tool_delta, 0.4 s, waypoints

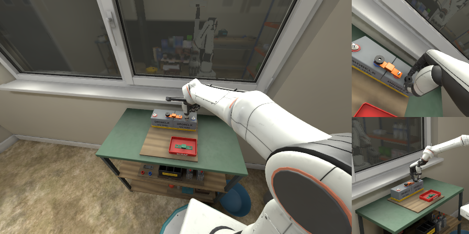R 71 514 556, 0 100 -1, 13 1 99, 8, tips 22 46 176, 22 89 178, 9 62 101, -14 57 89, -30 56 81. Camera 644, 0 69 73, 100 0 0

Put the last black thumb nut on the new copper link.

R501500485500500500492t501514496i502487496m500500493r500501493l500502494
